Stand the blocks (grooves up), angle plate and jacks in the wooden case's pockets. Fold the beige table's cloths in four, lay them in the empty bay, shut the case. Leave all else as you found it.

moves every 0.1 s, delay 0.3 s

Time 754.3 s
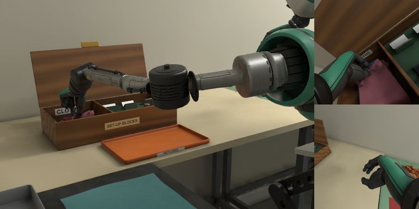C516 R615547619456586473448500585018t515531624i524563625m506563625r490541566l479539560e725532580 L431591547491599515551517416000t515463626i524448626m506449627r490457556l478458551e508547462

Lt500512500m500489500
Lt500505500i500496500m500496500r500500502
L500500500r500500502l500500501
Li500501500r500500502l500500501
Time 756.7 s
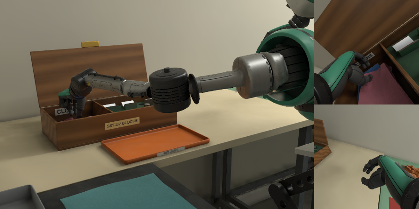C516 R615547619456586473448500585018t515531624i524563625m506563625r490541566l479539560e725532580 L429592550485596525550529418027t515474624i524433625m506433625r490460566l478461560e509549461

L499499502502500501500
L500499501502500501500
L500499501
hold
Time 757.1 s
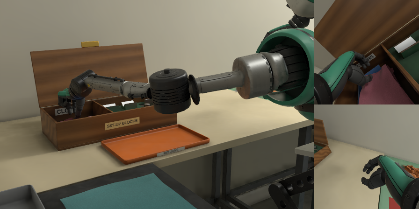C516 R615547619456586473448500585018t515531624i524563625m506563625r490541566l479539560e725532580 L428591552483594529549533420027t515474624i524433625m506433625r490460566l478461560e509549462

hold
L500498500
L500495500
L500490500
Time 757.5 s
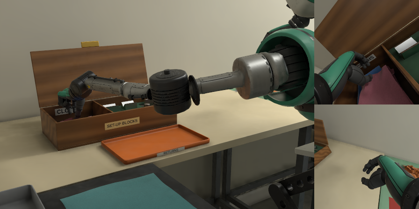C516 R615547619456586473448500585018t515531624i524563625m506563625r490541566l479539560e725532580 L427591552482594530549535420027t515474624i524433625m506433625r490460566l478461560e509550461

L500486499499500500500
L500481498
L499478498499500499500e499489500
L498475497499500499500
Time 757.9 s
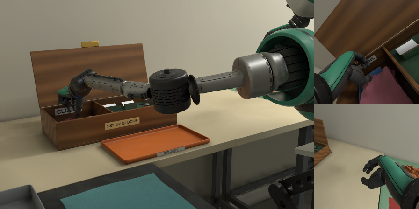C516 R615547619456586473448500585018t515531624i524563625m506563625r490541566l479539560e725532580 L427589552482594530549535420027t515474624i524433625m506433625r490460566l478461560e509549461

L498475496
L498477494499500499500
L497476494499500499500
L496476493
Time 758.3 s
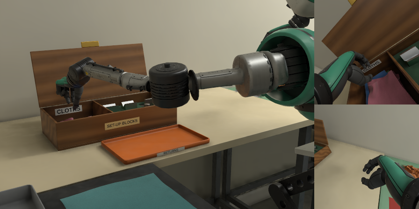C516 R615547619456586473448500585018t515531624i524563625m506563625r490541566l479539560e725531580 L427580551483594528549533420027t515474624i524433625m506433625r490460566l478461560e508546461

L496477494499500499500
L497480494
L498484496499500500500
L499489497499500500500
